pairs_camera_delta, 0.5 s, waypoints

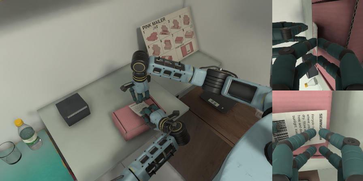R 16 39 904, 1 68 73, -52 -62 58, 3, tips 19 -10 131, 19 10 131, -19 10 131, -19 -10 131. L 46 97 859, -47 -24 85, 24 89 38, 0, tips 19 4 131, 19 -6 131, -19 -6 130, -19 5 130. Base. Camera 1639, -1 -69 -72

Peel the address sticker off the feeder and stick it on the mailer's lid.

R: position x=-6 y=+30 z=+22 rotation rx=-0.7 ry=+0.3 rz=+0.1 grip=+1 thumb thumb_x=+0 thumb_y=+0 thumb_z=+0 index index_x=+0 index_y=+0 index_z=+0 middle middle_x=+0 middle_y=+0 middle_z=-1 ring ring_x=+0 ring_y=+0 ring_z=+0 | L: position x=+2 y=+3 z=+4 rotation rx=-11.1 ry=+4.9 rz=-4.6 thumb thumb_x=+0 thumb_y=-15 thumb_z=-8 index index_x=+0 index_y=+25 index_z=-15 middle middle_x=+0 middle_y=+21 middle_z=-13 ring ring_x=+0 ring_y=-18 ring_z=-10 | base forward=+0 left=+0 turn_left=+0.0
